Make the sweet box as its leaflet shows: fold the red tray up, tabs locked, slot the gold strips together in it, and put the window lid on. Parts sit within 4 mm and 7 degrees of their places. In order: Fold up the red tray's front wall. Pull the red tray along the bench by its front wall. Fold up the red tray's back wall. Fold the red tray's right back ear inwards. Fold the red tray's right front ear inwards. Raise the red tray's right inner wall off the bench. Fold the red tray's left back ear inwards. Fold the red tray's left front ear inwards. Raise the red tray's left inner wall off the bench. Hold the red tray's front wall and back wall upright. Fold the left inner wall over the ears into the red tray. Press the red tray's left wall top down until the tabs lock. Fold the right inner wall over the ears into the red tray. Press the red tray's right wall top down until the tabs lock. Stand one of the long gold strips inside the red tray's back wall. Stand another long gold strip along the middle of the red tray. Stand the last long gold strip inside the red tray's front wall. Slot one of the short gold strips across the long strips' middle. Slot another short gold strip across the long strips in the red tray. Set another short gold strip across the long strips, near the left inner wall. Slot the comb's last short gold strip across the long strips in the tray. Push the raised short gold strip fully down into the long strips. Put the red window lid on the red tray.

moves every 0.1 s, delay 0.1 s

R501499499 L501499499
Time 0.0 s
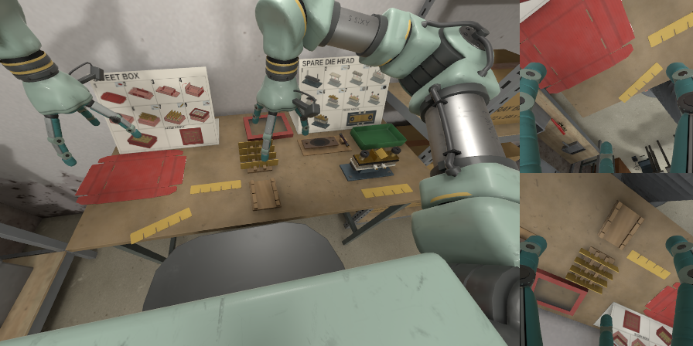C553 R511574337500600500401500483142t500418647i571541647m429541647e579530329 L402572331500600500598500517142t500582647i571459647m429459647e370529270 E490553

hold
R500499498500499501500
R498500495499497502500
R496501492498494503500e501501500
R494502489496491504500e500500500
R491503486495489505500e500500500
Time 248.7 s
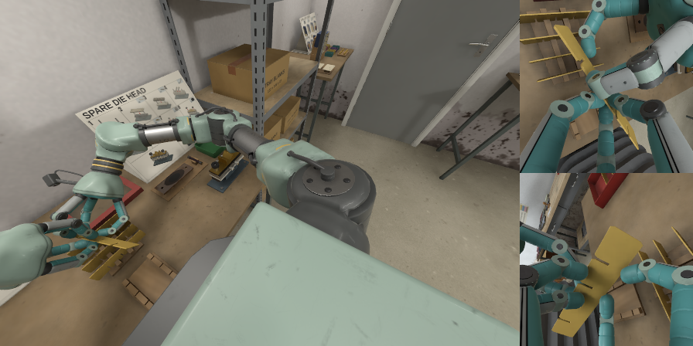C549 R401599286485548414509587548039t500469632i522513631m477514632e478571353 L409593281509586550515449585003t500510647i508495647m493495647e380552187 E440550

Rt500498502i507503504m494503503
Rt500497502i508504504m493503504
Ri507504503m493503503
Ri503502501m497502501
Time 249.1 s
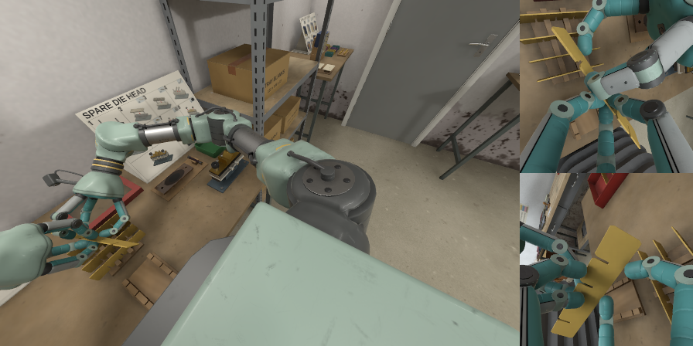C549 R401599286485548414509587548051t500467635i529517636m471517636e478571353 L409593281509586550515449585003t500510647i508495647m493495647e380552186 E440550

R502496504m499501500
R503491511
R505484524e505497504
R508477536t500499501e508496506
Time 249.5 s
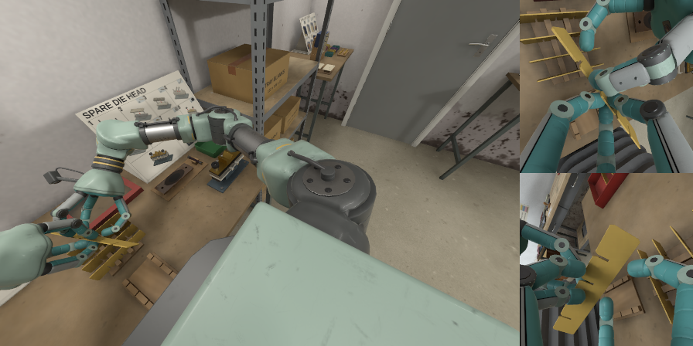C549 R401597289485549414509587548052t500466635i530517636m470517636e479570354 L409593281509586550515449585003t500510647i508495647m493495647e380552187 E440550

R509477536 L502499500
R507483525
hold
hold
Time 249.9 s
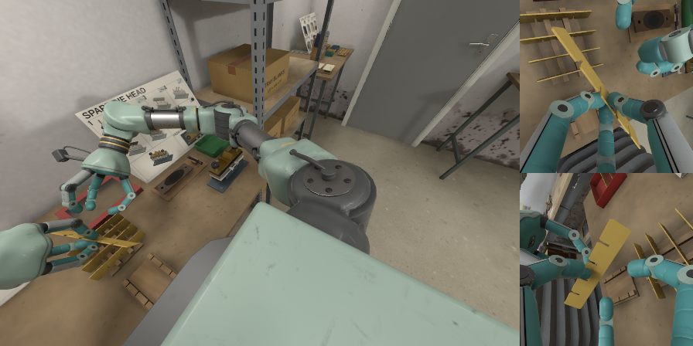C549 R403591298485548414509587548053t500465636i530518636m470517636e482569356 L409593281509586550515449585003t500510647i508495647m493495647e379552186 E440550

hold
hold
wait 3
R501499498
hold
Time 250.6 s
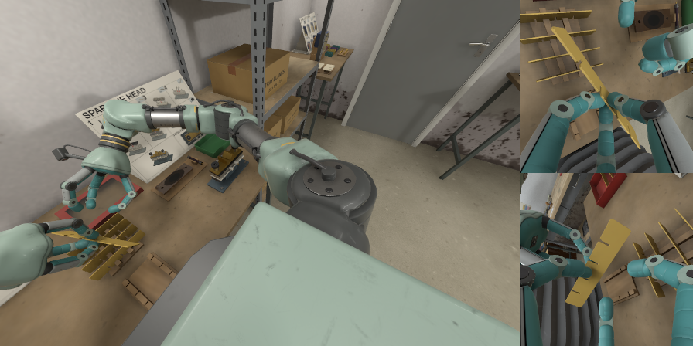C549 R403591298485548414509587548053t500465636i530518636m470517636e482569356 L409593281509586550515449585003t500510647i508495647m493495647e379552187 E440550

hold
E505499
E521499
E546497
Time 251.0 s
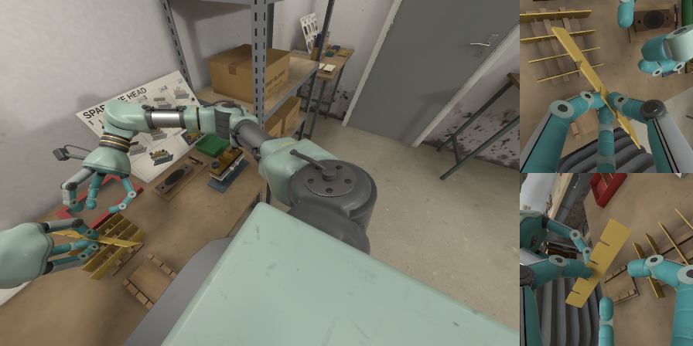C549 R404591300484548414510587548053t500465636i530518636m470517636e484569357 L410593283510586550517449585003t500510647i508495647m493495647e379552189 E441550

E576496
E606494
E632492
E653491
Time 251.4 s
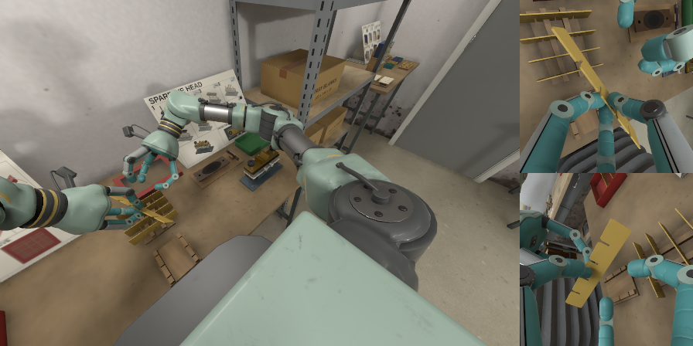C548 R436592330454548426526587541053t500465636i530518636m470517636e531569354 L435594311527586543546449573003t500510647i508495647m493495647e372552235 E462548

E669490
E678490
E681490
E676490
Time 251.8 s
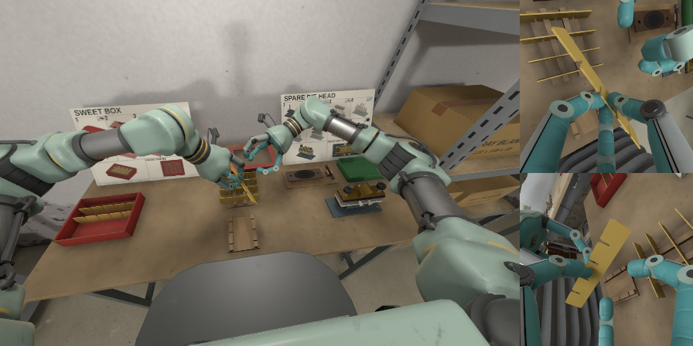C546 R517592347417548473546587514053t500465636i530518636m470517636e605570304 L504595334548586515582449526003t500510647i508495647m493495647e407553317 E503546

E664491
E646492
E623493
E595494
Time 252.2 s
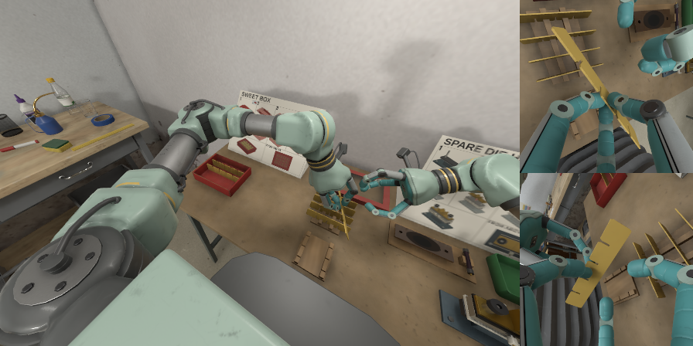C544 R584593314417548528546587484053t500465636i530518636m470517636e629571228 L566595311548586483581449472003t500510647i508495647m493495647e478554355 E539544

E563496
hold
hold
hold
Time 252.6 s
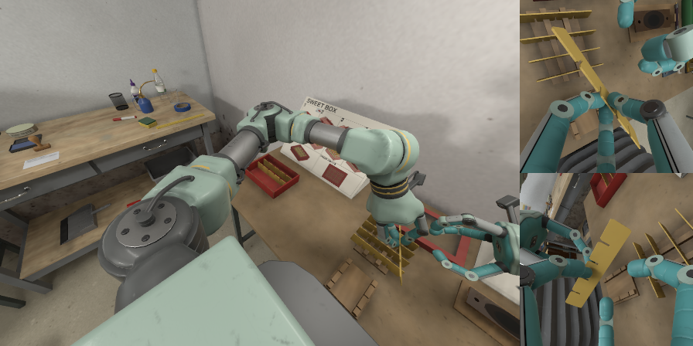C543 R601593295425548545541587474053t500465636i530518636m470517636e626571200 L582596295543586474573449455003t500510647i508495647m493495647e505554357 E552543

hold
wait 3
R503493488504494487500 L484502518499494504500
R507488477507487474500 L469505537497487509500
R512486466510479463500 L455508554497481513500
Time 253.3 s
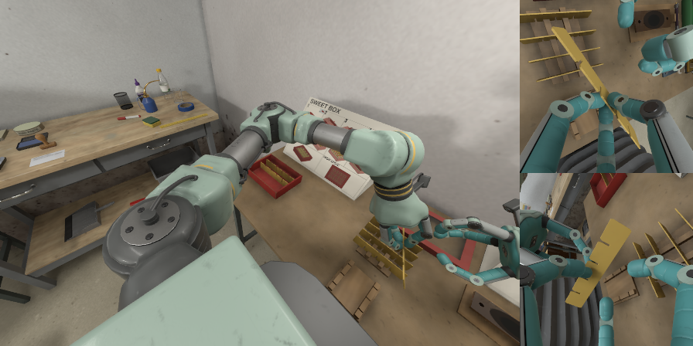C543 R601593293427552544546586477053t500465636i530518636m470517636e626569198 L581596297542587474575451457003t500510647i508495647m493495647e501554359 E552543

R512490463510474459500 L450508558496479514500
R513494461508470458500 L449509558497479514500
R514496461506467459500 L450510558497479513500
R515497461504465461500 L451510558498478513500
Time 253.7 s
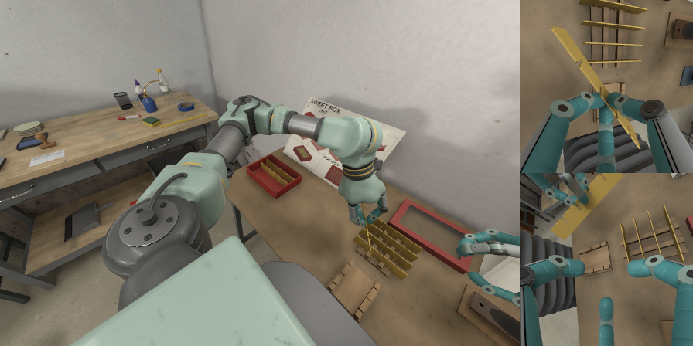C543 R607591280445577533582557504053t500465636i530518636m470517636e629559192 L565599316534592479590461478003t500510647i508495647m493495647e482552363 E552543

R514497461501463463500 L451510558499478513500
R514497461498462464500 L451509558499478513500e452492500
R514497460495460465500 L451510558500478513500
R514498461491459468500e500482498 L451510558500478512500
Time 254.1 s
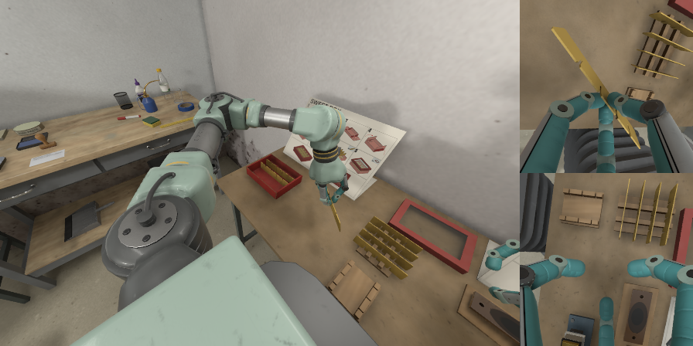C543 R612591267472594517589519542053t500465636i530518636m470517636e629552189 L549603335525596485597475502003t500510647i508495647m493495647e465550364 E552543

R513498463489461471500e500486498 L452510558501477512500
R509498473491472480500 L452509558501477511500
R505498485494484489500 L452509558502477511500
R502499494 L451509558503477511500
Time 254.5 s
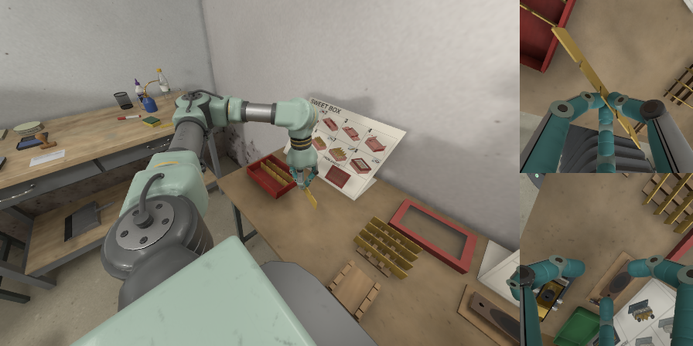C543 R617591256498600501568500573053t500465636i530518636m470517636e629548188 L534607355516598490596487527003t500510647i508495647m493495647e452550362 E552543

L451510557503477511500
R499499499500500500500 L451510557504477510500
L453512555504477509500
L461521545504481507500
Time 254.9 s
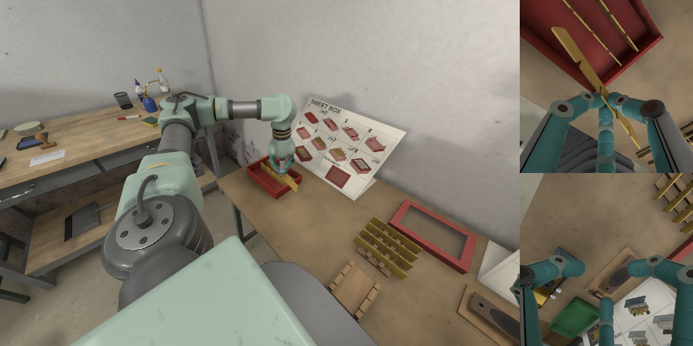C543 R618591256500600499566500575053t500465636i530518636m470517636e629548188 L518611374506600496586497550003t500510647i508495647m493495647e444551360 E552543

L471529533504486506500
R500499498 L484526518
hold
hold
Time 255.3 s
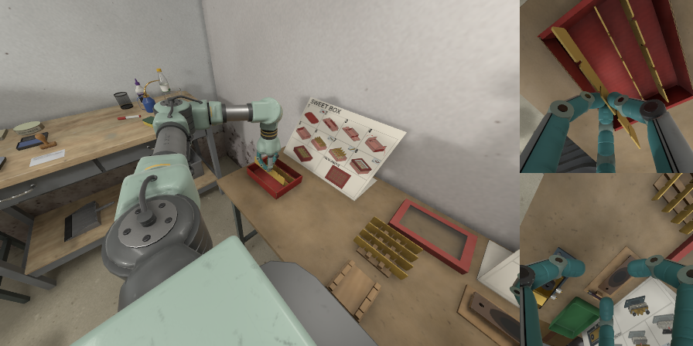C543 R618591256500600500566500575053t500465636i530518636m470517636e629548188 L508619385500600500578500563003t500510647i508495647m493495647e443553360 E552543

hold
hold
hold
hold
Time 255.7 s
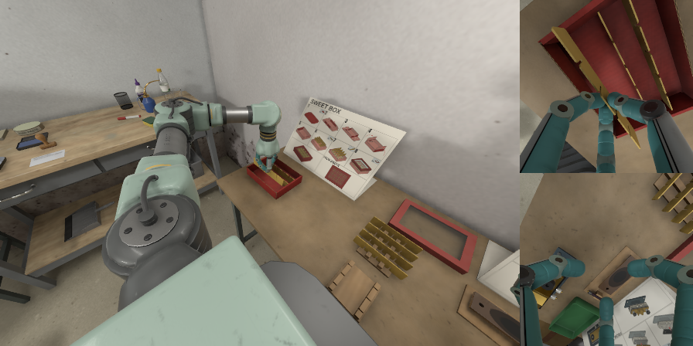C543 R618591256500600500566500575053t500465636i530518636m470517636e629548188 L508620385500600500578500563003t500510647i508495647m493495647e442553360 E552543

hold
R501499498 L501498498
hold
hold
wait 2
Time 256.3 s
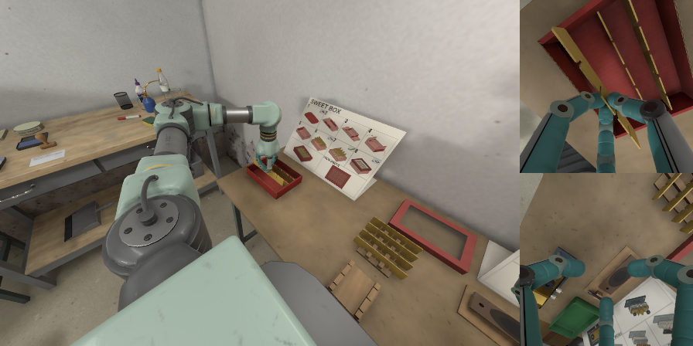C543 R618591255500600500566500575053t500465636i530518636m470517636e629548188 L508620385500600500578500563003t500510647i508495647m493495647e443553360 E552543

L500499498501500498500
L499500497502501496500
L499504496
L498509497
L500514498
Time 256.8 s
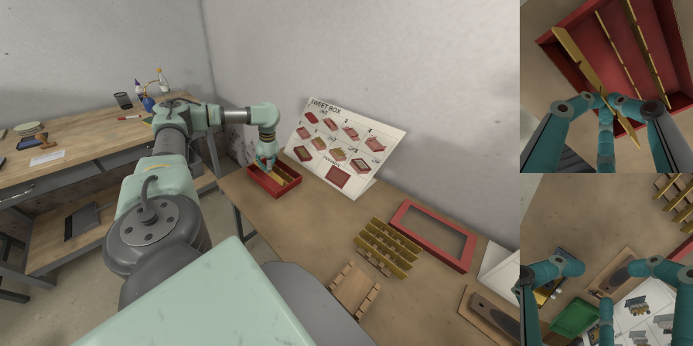C543 R618591255500600500566500575053t500465636i530518636m470517636e629548188 L508621385503600502578496562003t500510647i508495647m493495647e440554359 E552543

L500519498
L500520498
L500519498
L499515499
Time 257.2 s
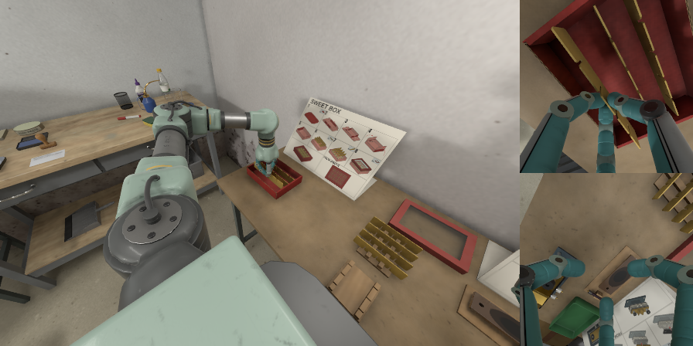C543 R618591255500600500566500575053t500465636i530518636m470517636e629548188 L508627385504600502578496562003t500510647i508495647m493495647e441556359 E552543

L500510499
L500506499
hold
hold
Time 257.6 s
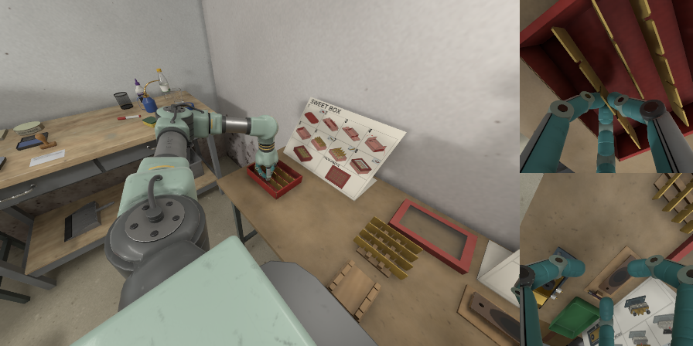C543 R618591255500600500566500575053t500465636i530518636m470517636e629548188 L509631385504600502578496562003t500510647i508495647m493495647e442557359 E552543

hold
hold
Lt500498500i500501500m501501500
Lt500499500i499500500m501500500
Lt500502500i501499500m499499500
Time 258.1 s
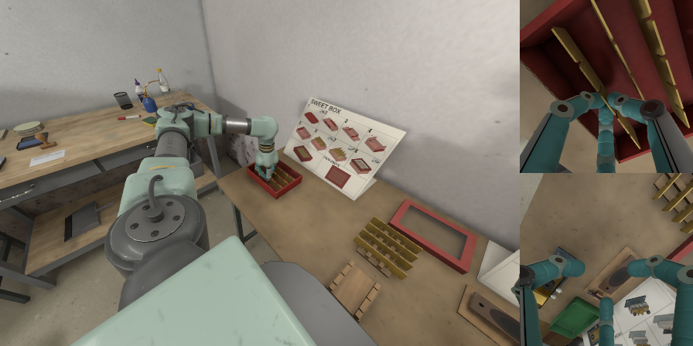C543 R618591255500600500566500575053t500465636i530518636m470517636e629548188 L509631385504600502578496562003t500510648i508495647m493495647e442557359 E552543

Lt500503500i503499500m497499500
Lt500504500i504498500m496498500
Li503499500m495498500
Lt500501499m497499499
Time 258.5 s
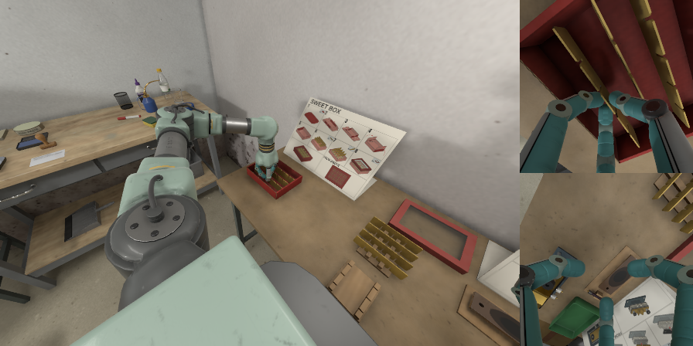C543 R618591255500600500566500575053t500465636i530518636m470517636e629548188 L509631385504600502578496562010t500514648i511493647m490493647e442557359 E552543

hold
hold
hold
hold
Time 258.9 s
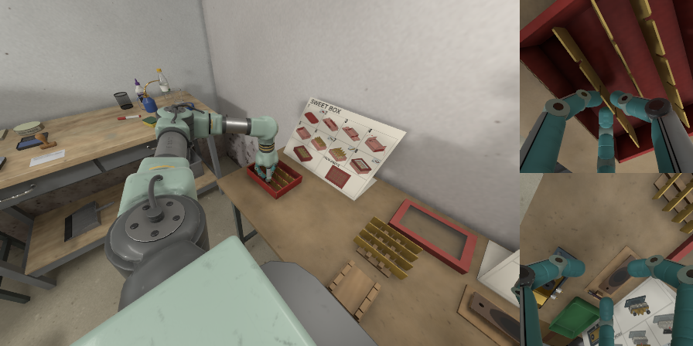C543 R618591255500600500566500575053t500465636i530518636m470517636e629548188 L509631385504600502578496562012t500514647i512493647m488493646e442557359 E552543

hold
hold
hold
L499499498
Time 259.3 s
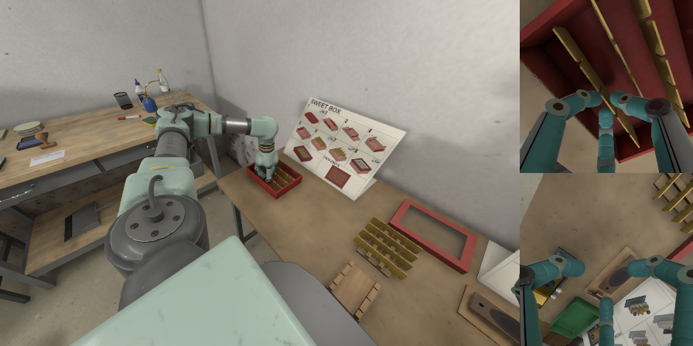C543 R618591255500600500566500575053t500465636i530518636m470517636e629548188 L509631385504600502578496562012t500514647i512493647m488492646e442557359 E552543

hold
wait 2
Lt500503500i503499500m497499500
hold
Lm498499500
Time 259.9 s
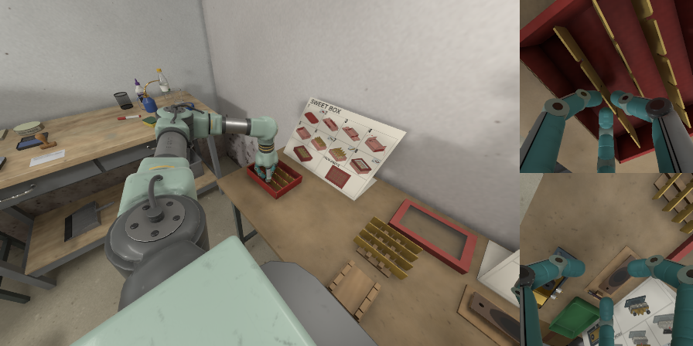C543 R618591255500600500566500575053t500465636i530518636m470517636e629548188 L508632385504600502578496562016t500516647i513492647m486492646e441557359 E552543

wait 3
L500496499
L500494499
L500491499
L500486498
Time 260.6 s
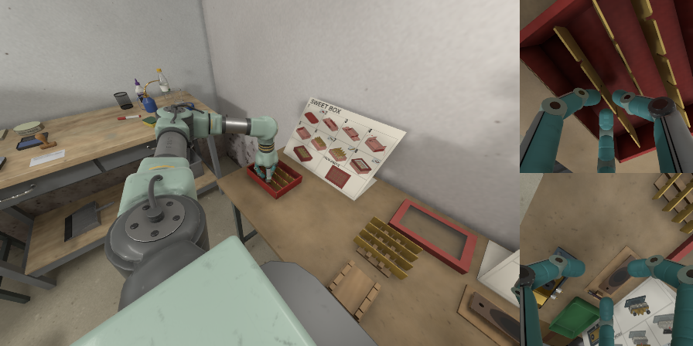C543 R618591255500600500566500575053t500465636i530518636m470517636e629548188 L508631385504600502578496562018t500517647i514492647m485492646e441557359 E552543

L500474498
L500464499
L500468499
hold
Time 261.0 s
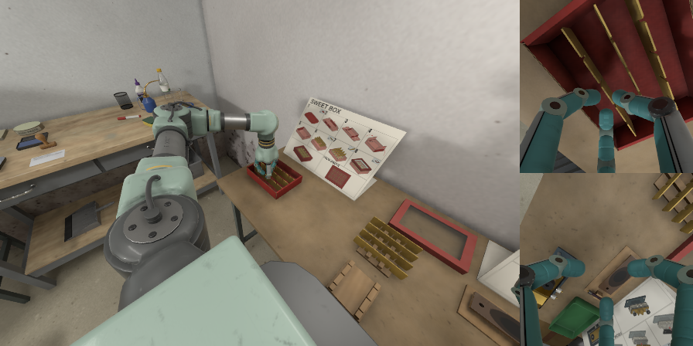C543 R618591255500600500566500575053t500465636i530518636m470517636e629548188 L508623385504600502578496562018t500517647i514492647m485491646e440554359 E552543

L500492498
hold
hold
Re499501502 L510484489500488500500t500502500i502499500m498499500e509492503
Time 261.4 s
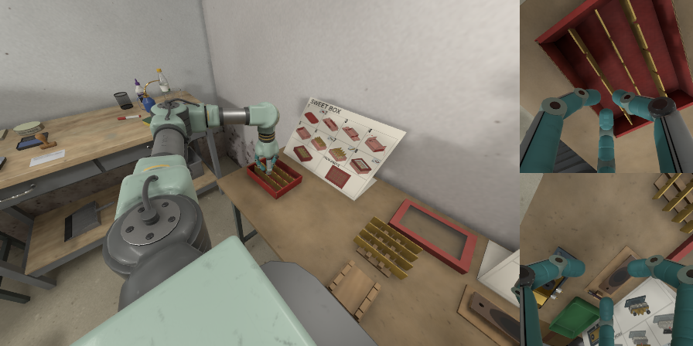C543 R618591255500600500566500575053t500465636i530518636m470517636e629548188 L508620385504600502578496562018t500517647i514492647m485492646e440554359 E552543

L521472478499476500500e516486505
L534470465499461500500
R500499498 L542481456498453500500
L547493451498447500500
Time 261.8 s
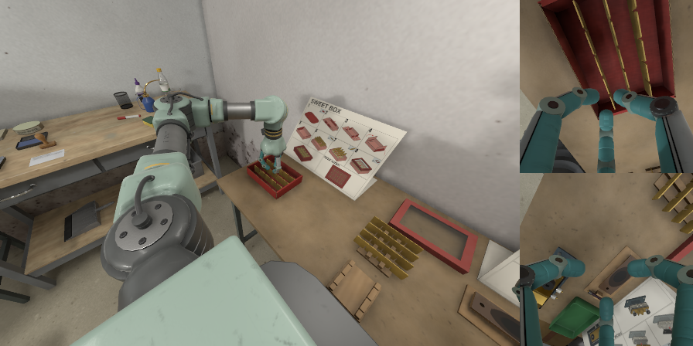C543 R618591255500600500566500575053t500465636i530518636m470517636e629548188 L517613376503600502553497585021t500519647i516491647m484491646e446549361 E552543

L549498450498444500500
L549499450498443500500
L548498450498443499500
L548498449498443499500
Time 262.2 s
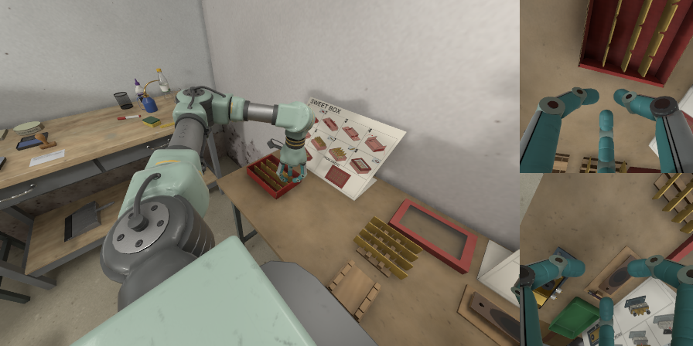C543 R618591256500600500566500575053t500465636i530518636m470517636e629548188 L533613360502600502493498600022t500519647i516491647m484490646e462546363 E552543

L548498449498443499500e561481499
L549498449498444500500e565477495
L549498450498444500500
L549498450499444500500
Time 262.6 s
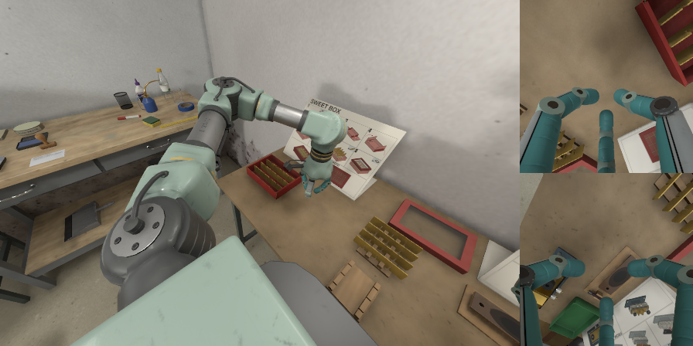C543 R618591255500600500566500575053t500465636i530518636m470517636e629548188 L549612344502600501436500577022t500519647i516491647m484490646e482539363 E552543

L548499450499443500500
L548499450499443500500
L548499450499443499500
L548498450499443499500
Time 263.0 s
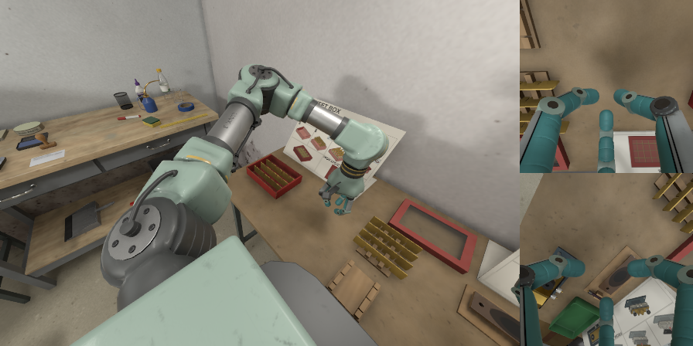C543 R618591255500600500566500575053t500465636i530518636m470517636e629548188 L565612328500600501403500524022t500519647i516491647m484490646e503531356 E552543

L548499450499444499500
L548499450499444500500
L546504452499446500500
L538516461500455500500
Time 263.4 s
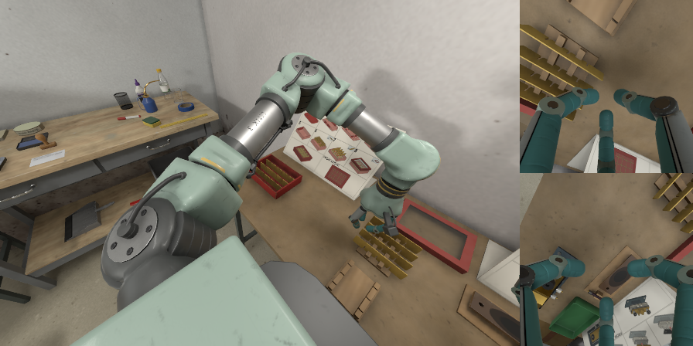C543 R618591255500600500566500575053t500465636i530518636m470517636e629548188 L581613312500600500407500462022t500519647i516491647m484490646e524525342 E552543

L526528473500468499500
L513527485500482499500
L504516494
L500505499
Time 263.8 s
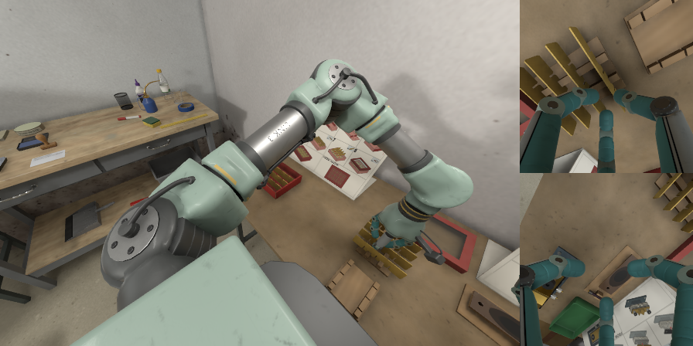C543 R617591256500600500566500575053t500465636i530518636m470517636e628548188 L588621305500600501422500437022t500519647i516491647m484490646e533528335 E552543

hold
hold
hold
hold
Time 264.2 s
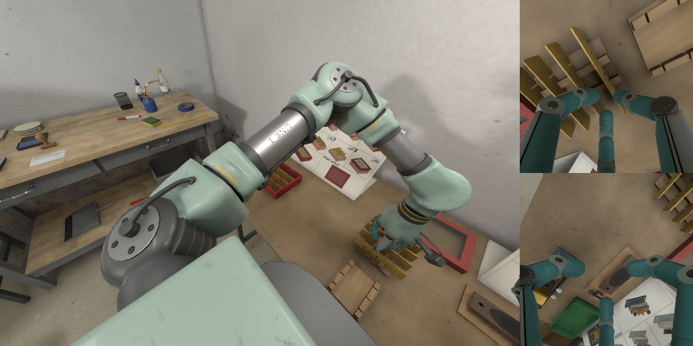C543 R618591255500600500566500575053t500465636i530518636m470517636e629548188 L588621305500600500422500437022t500519647i516491647m484490646e533528335 E552543

hold
L497499501
hold
L497499501
hold
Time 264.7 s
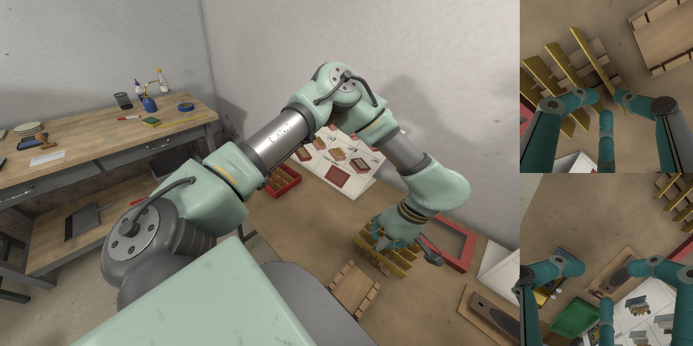C543 R618591255500600500566500575053t500465636i530518636m470517636e629548188 L588621306500600500422500437022t500519647i516491647m484490646e533528335 E552543

hold
L498505499
L498511498
L498517498
L498519499
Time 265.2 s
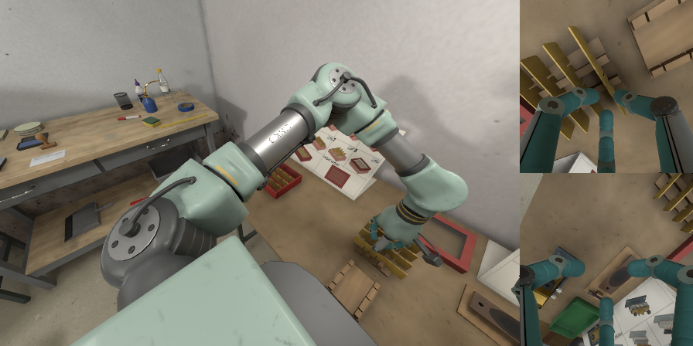C543 R618591255500600500566500575053t500465636i530518636m470517636e629548188 L587623305500600500422500437022t500519647i516491647m484490646e533529335 E552543

L498517500
L498514500500501500500
L498508500
hold
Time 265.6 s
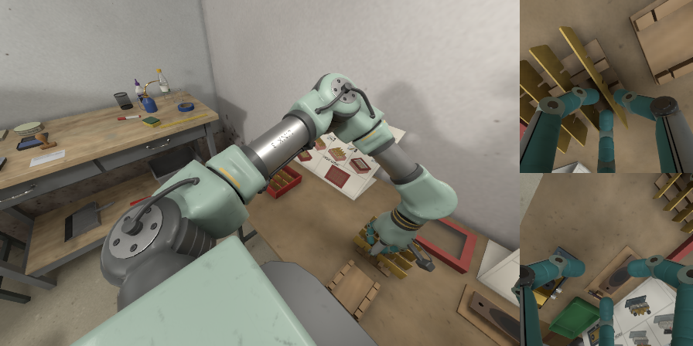C543 R618591255500600500566500575053t500465636i530518636m470517636e629548188 L587629305500600500422500437022t500519647i516491647m484490646e535534335 E552543

L499500500500500500500
hold
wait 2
Lt500494500i495503500m504502500
hold
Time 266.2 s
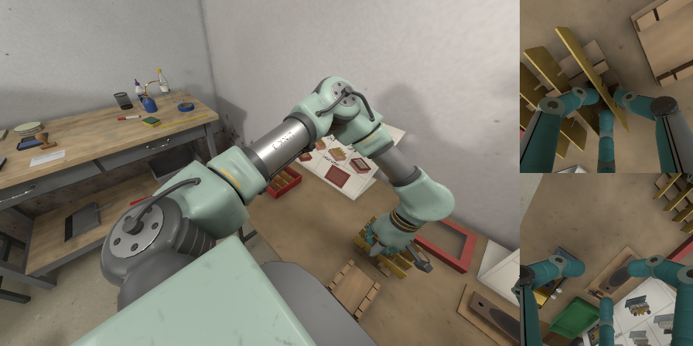C543 R618591255500600500566500575053t500465636i530518636m470517636e629548188 L587630305500600500422500438021t500519647i516491647m484491646e535535335 E552543

Lt500494500i495503500m504502500
Lt500494500i495503500m504503500
Lt500495500i495503500m504503500
Lt500494500i495503500m504503500
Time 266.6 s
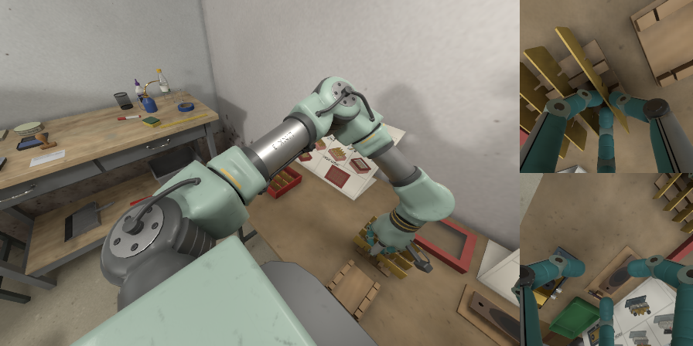C543 R618591255500600500566500575053t500465636i530518636m470517636e629548188 L587630305500600500422500438008t500511647i510494647m488493647e535535335 E552543

Lt500499499i499501499m505503500
Lm505503500
Lm506504499
Lt500494498i495504498m503502498
